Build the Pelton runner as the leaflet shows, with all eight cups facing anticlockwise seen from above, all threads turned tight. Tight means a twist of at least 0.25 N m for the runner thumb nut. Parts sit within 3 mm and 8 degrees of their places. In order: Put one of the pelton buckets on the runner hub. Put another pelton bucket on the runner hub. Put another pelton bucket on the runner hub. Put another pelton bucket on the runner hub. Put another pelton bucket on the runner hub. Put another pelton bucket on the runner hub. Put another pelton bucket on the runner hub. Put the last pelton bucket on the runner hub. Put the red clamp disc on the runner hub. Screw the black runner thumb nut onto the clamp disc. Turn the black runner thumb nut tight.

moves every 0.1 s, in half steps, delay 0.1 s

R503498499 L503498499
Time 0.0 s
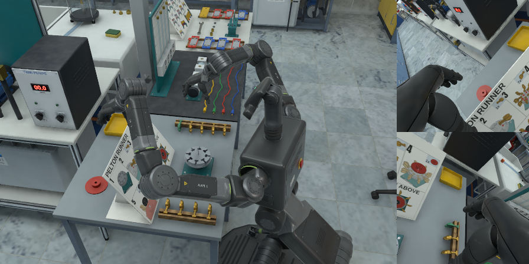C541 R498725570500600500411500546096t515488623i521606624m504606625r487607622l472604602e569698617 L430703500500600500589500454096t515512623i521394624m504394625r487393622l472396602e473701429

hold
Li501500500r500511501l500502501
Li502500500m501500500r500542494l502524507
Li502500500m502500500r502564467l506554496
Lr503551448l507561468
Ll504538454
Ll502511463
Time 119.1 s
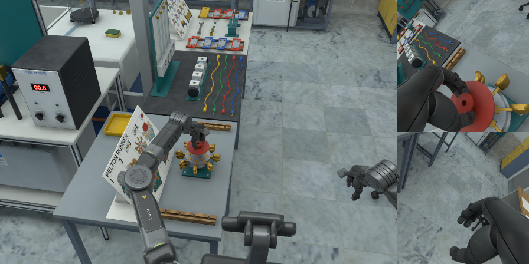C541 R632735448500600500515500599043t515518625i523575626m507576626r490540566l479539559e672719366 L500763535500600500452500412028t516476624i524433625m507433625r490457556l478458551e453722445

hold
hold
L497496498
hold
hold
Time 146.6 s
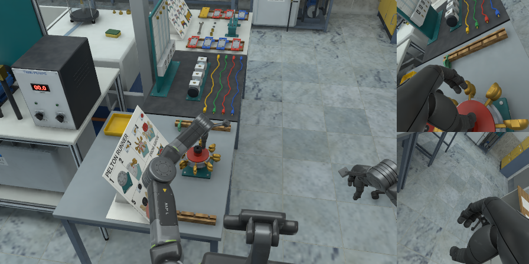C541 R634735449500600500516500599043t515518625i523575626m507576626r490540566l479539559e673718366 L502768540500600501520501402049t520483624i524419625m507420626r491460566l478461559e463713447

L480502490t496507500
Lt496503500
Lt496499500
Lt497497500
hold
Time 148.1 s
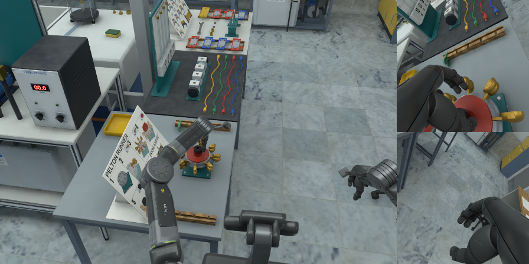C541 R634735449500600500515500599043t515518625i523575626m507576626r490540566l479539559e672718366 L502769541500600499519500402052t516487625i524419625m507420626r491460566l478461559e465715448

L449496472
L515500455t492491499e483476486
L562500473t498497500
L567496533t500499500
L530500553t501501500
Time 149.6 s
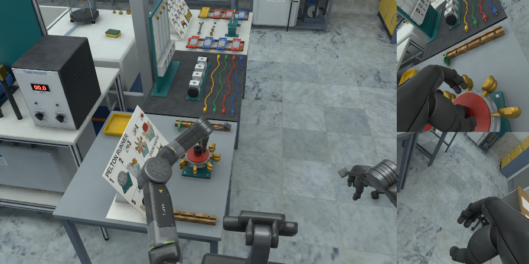C541 R633735449500600500516500599043t515518625i523575626m507576626r490540566l479539559e672718366 L504768540500600500519500402052t515486624i524419625m507420626r491460566l478461559e467715448

L420494484
L451496473t492495500
L516500453t493491500e477476483
L562500473t498496500e525480502
L565496532t501499500
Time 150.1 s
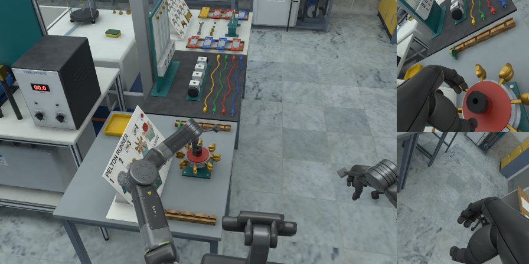C541 R632735449500600500515500599043t515518625i523575626m507576626r490540566l479539559e672718366 L497768533501600500520500402052t514486624i524419625m507420626r491460566l478461559e458711445

L530498553t501501500
L478502524t501501500
L435498494
L420494484
L451496473t492495500
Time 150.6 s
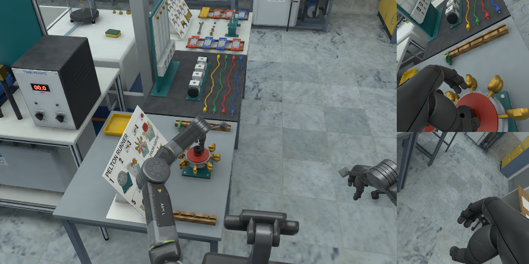C541 R634735449500600500516500599043t515518625i523575626m507576626r490540566l479539559e672718366 L499768540500600500519500402057t522491625i524419625m507420626r491460566l478461559e462715447

L516498453t493491500e481474485
L562500473t499497500
L567496533
L530498553t501501500
L478500524t501501500
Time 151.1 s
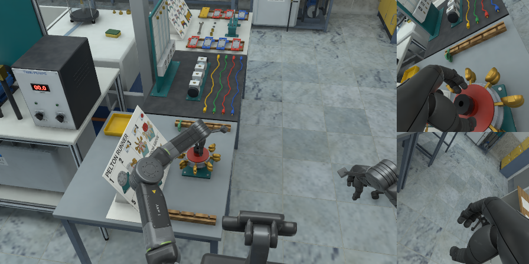C541 R633735449500600500515500599043t515518625i523575626m507576626r490540566l479539559e672718366 L503768537500600500520500402051t514486625i524419625m507420626r491460566l478461559e463713447

L435496494
L420496484
L448498481t492495499
L510502473t493491499e493484493
L545504474t498497500
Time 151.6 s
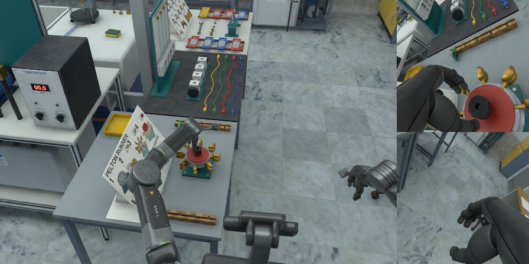C541 R633734448500600501515499599043t515518625i523575626m507576626r490540566l479539559e672718366 L492768538500600500520500402055t516489625i524419625m507420626r491460566l478461559e457714445

L531498484t501500500
hold
hold
hold
hold
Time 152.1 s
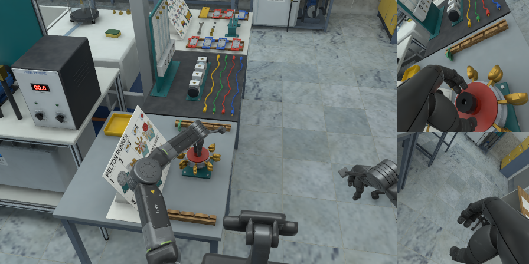C541 R633735449500600500515500599043t515518625i523575626m507576626r490540566l479539559e672718366 L499769534500600500520500402052t515487624i524419625m507420626r491460566l478461559e458712445

Lt500497500i500503500m500504499
Lt500495500i500505500m500506499
Li500505500
Lt500496500i500505500m500505500
Lt500496500i500505500m500504500
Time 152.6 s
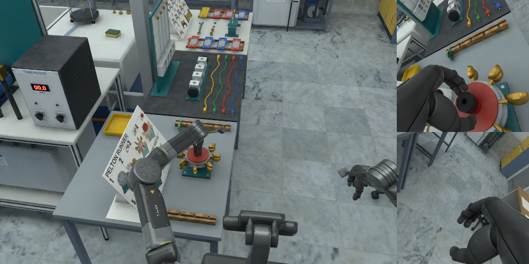C541 R633735449500600500515500599043t515518625i523575626m507576626r490540566l479539559e672718366 L499769534500600500520500402044t515483624i524424625m507425625r491460566l478461559e458712445

Li500505500m500504500
Lt500496500i500505500m500504500
Lt500496500i500505500m500504500
Lt500496500i500501500m500499500
Lt500496500m500499500
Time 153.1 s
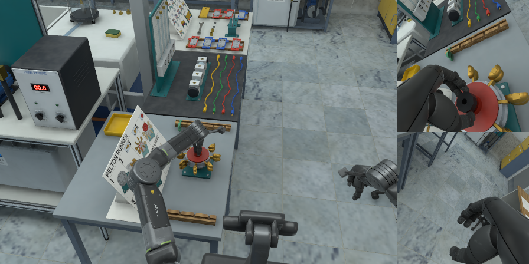C541 R633735449500600500515500599043t515518625i523575626m507576626r490540566l479539559e672718366 L499769535500600500520500402033t515478624i524430626m507430625r491460566l478461559e458712445

Lt500495499i499505499m500504499
Lt501483496i498512497m499511497r499500498l501500498
Lt503472490i498518495m499516494r500500497
Lt503469488i498519494m499516493l501499497
L499498497500502500500t503468488i498519494m500516494r500500497
L498498499500516500500r500500497l501500498
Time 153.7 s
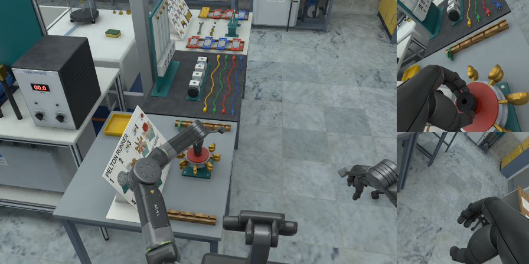C541 R633735449500600500515500599043t515518625i523575626m507576626r490540566l479539559e672718366 L499769534500600500520500402028t515474624i524431625m506432624r490460563l479461557e458712445

L498498499500532500500l500500498
L498498499500538500500r500500497l500500498
L499498497500540500500
L499498497501540498500t504469488r500499497l500499498
L499498497501538498500
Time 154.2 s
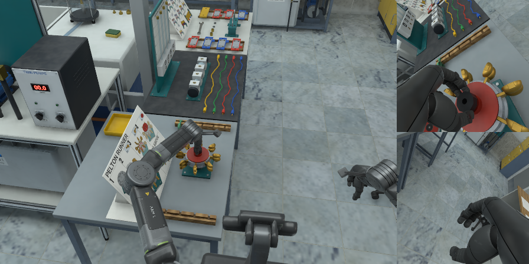C541 R633735449500600500515500599043t515518625i523575626m507576626r490540566l479539559e672718366 L498769535500600500489500401028t515474624i525431625m507432625r491460559l479460554e452717444

L499496497500538500500
L499498497500540500500r499499499l500499498e494516501
L499498497500540500500
L499496497500540500500
L499496497500538500500i497519494r500499499
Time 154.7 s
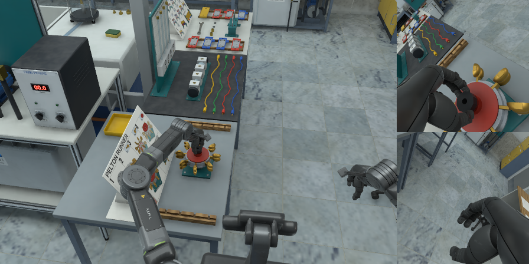C541 R633735449500600500515500599043t515518625i523575626m507576626r490540566l479539559e672718366 L498769535500600500455500411028t515474624i525431625m507432625r490458557l478458551e450722445

L499498497500538500500
L499498497500540500500
L499496497500540500500
L499496497500540500500
L499498497500536500500
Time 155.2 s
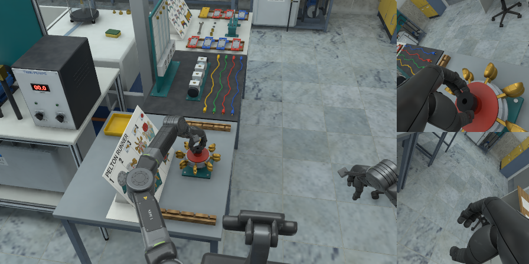C541 R633735449500600500515500599043t515518625i523575626m507576626r490540566l479539559e672718366 L498769535500600500428500431028t515474624i525431625m507432625r490458556l478458551e454727447

L500498496500524500500
hold
hold
hold
L500496496t502483496i498510498m499508498
Lt500501500i500501500m500501500
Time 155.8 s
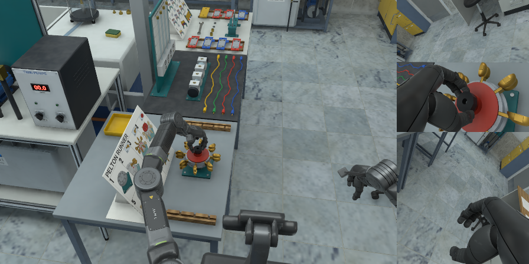C541 R633735449500600500515500599043t515518625i523575626m507576626r490540566l479539559e672718366 L498769535500600500417500444028t515474624i525431625m507433625r490458556l478458551e460728449

L499494497i500499500m500499500
L498496496500494500500t500501500i500499500m501499500
L498498496500466500500t500501500i500498500m500498500
L498498496502438501500t500502500i500497500m500497500e444470476
L498498496502424501500t500508500i500492500m500491500r500500503l500501503
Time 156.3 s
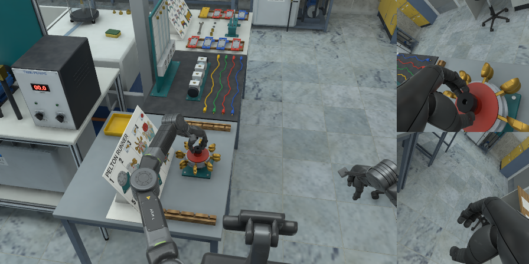C541 R633735449500600500515500599043t515518625i523575626m507576626r490540566l479539559e672718366 L498769535500600500432499426034t515478624i525428626m507429625r490458556l478458551e453726446

L499498497501420498500i499494500m500493500r500501504
L501500498501420498500t500505500r500503504l501502506
Re500500500 L499498497500422500500t500501500r500501505l500501503e521454497
L499498497500422500500t500499500
L499496497500426500500r500500504l500500502
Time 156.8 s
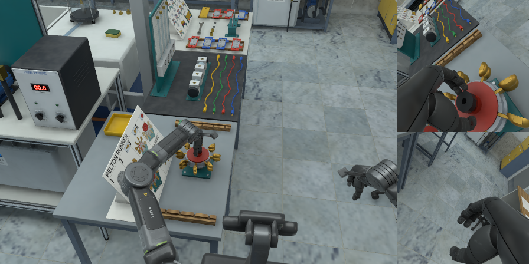C541 R633735449500600500515500599043t515518625i523575626m507576626r490540566l479539559e672718366 L498769534500600500491500400047t515485624i524422626m507422625r490460562l478460556e452716444

L498496499500454500500r500500502
L498496499500482500500r500500502
Ll500500502
Lr500500501
Lt500497500i500504500m500503500l501500502
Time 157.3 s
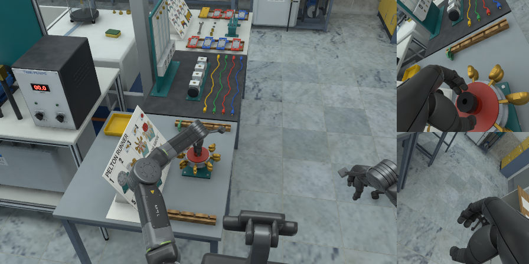C541 R633735449500600500515500599043t515518625i523575626m507576626r490540566l479539559e672718366 L498769535500600500520500402046t515484624i524422626m507422625r490459565l478461559e458712445

Lt500495500i500506500m500505500
Lt500495500i500506500m500505500
Lt500496500i500506500m500505500
Lt500496500i500506500m500505500
Lt500496500i500502500m500505500
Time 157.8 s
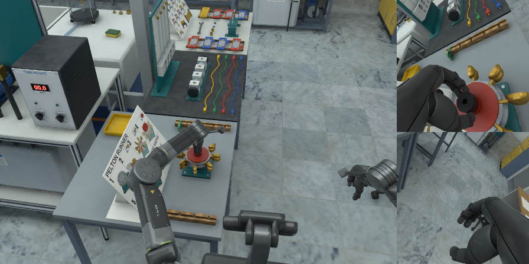C541 R633735449500600500515500599043t515518625i523575626m507576626r490540566l479539559e672718366 L498769535500600500520500402035t515479624i524429626m507429625r490459566l479461560e458712445

Lt500501500m500505500
Lt500498500i500504499m500501500
Lt501486497i499510498m499506498r500500499l500500498
Lt502473492i498516496m499512495r500500497
L499498497500502500500t503465487i497519494m499516493l500500497
L499498497500516500500i497519494r500500497e494500498
L498498499501532498500i498520494m500516494r500500497l501500498
L498498499501538498500r500500497l501499498
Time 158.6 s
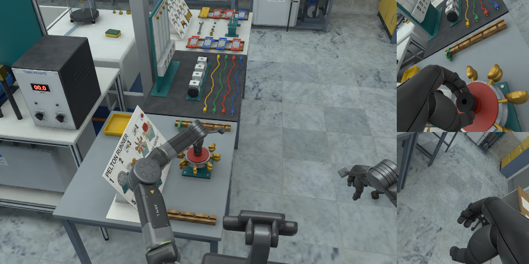C541 R633735449500600500515500599043t515518625i523575626m507576626r490540566l479539559e672718366 L499769535500600500512500401029t516476624i523431626m506432625r490460562l479460557e456713444

L498498499500540500500r500500497l501499498
L498498499500540500500
L501498498500540500500r500499497l500500498
L501498498501540498500
L501498498501540498500t499467488l500500498
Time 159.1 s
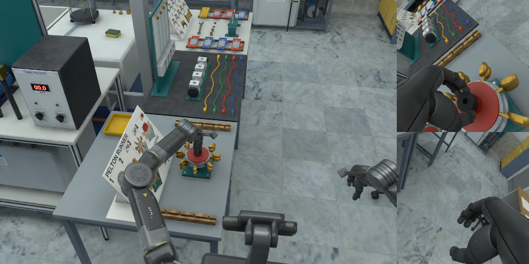C541 R633735449500600500515500599043t515518625i523575626m507576626r490540566l479539559e672718366 L498769535500600500476500403028t518476624i525432626m506433625r490459558l479460554e451718444

L502498497500540500500e500516504
L505498496500542500500i496521493m499513494r499499498l500499498
L506498494500542500500
L504498493500542500500t497467487
L505496496500540500500
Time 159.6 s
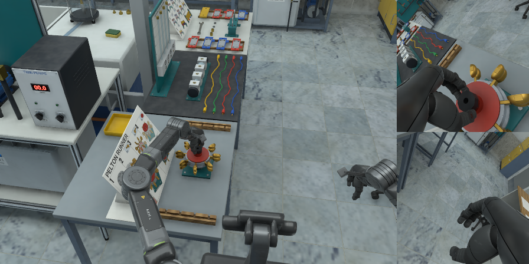C541 R633735449500600500515500599043t515518625i523575626m507576626r490540566l479539559e672718366 L498769535500600500443500418026t520475624i523431626m505436624r490458556l478459551e451724445

L506496494500540500500t495468488m501511495r500499500
L507496493500532500500
L505496492498522499500t493469488i499522493
L505496492498518499500
L508496491500516500500
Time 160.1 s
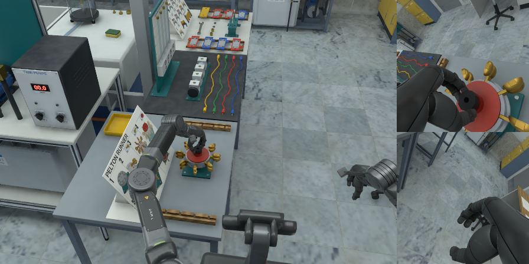C541 R633735449500600500515500599043t515518625i523575626m507576626r490540566l479539559e672718366 L498769536501600500424501435025t520474624i522430626m505437624r490457556l478459551e456727448

L506496490499516502500t492469488m501509496
L506496490499516502500
Lt491469488
hold
L508496488498506499500t490469487m500508496
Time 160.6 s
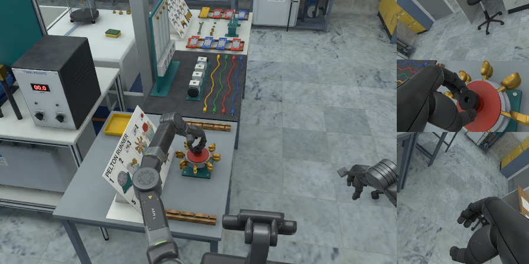C541 R633735449500600500515500599043t515518625i523575626m507576626r490540566l479539559e672718366 L498769536500600501419501442025t520474624i523430626m506437624r490457556l478459551e458728449

hold
L500496496500500500500
Lt491469488
hold
hold
